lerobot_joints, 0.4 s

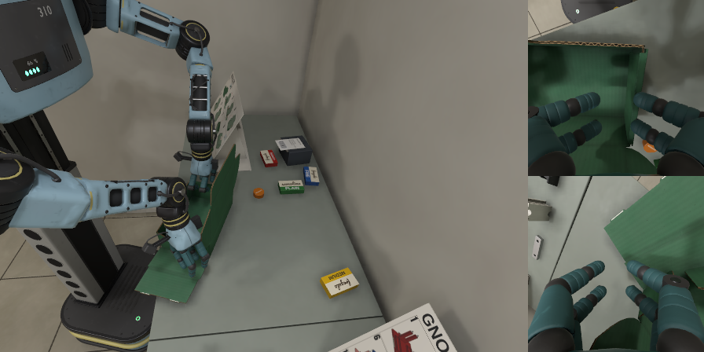R joints 74 29 -119 90 51 -61 -61, 470 -165 888, 26 -19 -95, -77 56 -32, 26, tips 18 -21 131, 19 21 131, -19 21 131, -19 -21 131. L joints 71 30 -115 94 69 -59 -17, 402 116 887, -1 0 -100, 1 100 0, 33, tips 19 25 110, 19 -24 109, -19 -24 109, -19 25 111. Torso joints 880. Base. Camera 662 -506 1524, -7 75 -66, 98 17 8
{"right_j1.pos": 73.5, "right_j2.pos": 28.5, "right_j3.pos": -119.4, "right_j4.pos": 90.4, "right_j5.pos": 51.2, "right_j6.pos": -61.4, "right_j7.pos": -61.1, "right_grip.pos": 23, "right_thumb_x.pos": 18.4, "right_thumb_y.pos": -21.1, "right_thumb_z.pos": 131.2, "right_index_x.pos": 18.6, "right_index_y.pos": 20.7, "right_index_z.pos": 130.9, "right_middle_x.pos": -18.6, "right_middle_y.pos": 20.7, "right_middle_z.pos": 131.0, "right_ring_x.pos": -18.6, "right_ring_y.pos": -20.7, "right_ring_z.pos": 131.1, "left_j1.pos": 71.2, "left_j2.pos": 29.9, "left_j3.pos": -114.7, "left_j4.pos": 93.6, "left_j5.pos": 68.7, "left_j6.pos": -58.7, "left_j7.pos": -17.0, "left_grip.pos": 29, "left_thumb_x.pos": 18.6, "left_thumb_y.pos": 25.3, "left_thumb_z.pos": 110.3, "left_index_x.pos": 18.6, "left_index_y.pos": -23.6, "left_index_z.pos": 109.1, "left_middle_x.pos": -18.6, "left_middle_y.pos": -23.7, "left_middle_z.pos": 109.1, "left_ring_x.pos": -18.6, "left_ring_y.pos": 25.1, "left_ring_z.pos": 111.4, "t1.pos": 880.2, "forward.pos": 0.0, "left.pos": 0.0, "turn_left.pos": 0.0}

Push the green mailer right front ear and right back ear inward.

{"right_j1.pos": 72.9, "right_j2.pos": 27.4, "right_j3.pos": -121.0, "right_j4.pos": 86.8, "right_j5.pos": 48.3, "right_j6.pos": -57.9, "right_j7.pos": -66.0, "right_grip.pos": 23, "right_thumb_x.pos": 18.4, "right_thumb_y.pos": -21.0, "right_thumb_z.pos": 131.2, "right_index_x.pos": 18.6, "right_index_y.pos": 21.6, "right_index_z.pos": 130.9, "right_middle_x.pos": -18.6, "right_middle_y.pos": 20.7, "right_middle_z.pos": 131.0, "right_ring_x.pos": -18.6, "right_ring_y.pos": -21.5, "right_ring_z.pos": 131.4, "left_j1.pos": 73.0, "left_j2.pos": 20.7, "left_j3.pos": -110.0, "left_j4.pos": 90.0, "left_j5.pos": 72.9, "left_j6.pos": -65.0, "left_j7.pos": -14.6, "left_grip.pos": 33, "left_thumb_x.pos": 18.6, "left_thumb_y.pos": 26.7, "left_thumb_z.pos": 111.1, "left_index_x.pos": 18.6, "left_index_y.pos": -26.2, "left_index_z.pos": 111.0, "left_middle_x.pos": -18.6, "left_middle_y.pos": -26.3, "left_middle_z.pos": 111.0, "left_ring_x.pos": -18.6, "left_ring_y.pos": 26.6, "left_ring_z.pos": 111.1, "t1.pos": 880.4, "forward.pos": 0.0, "left.pos": 0.1, "turn_left.pos": 0.0}
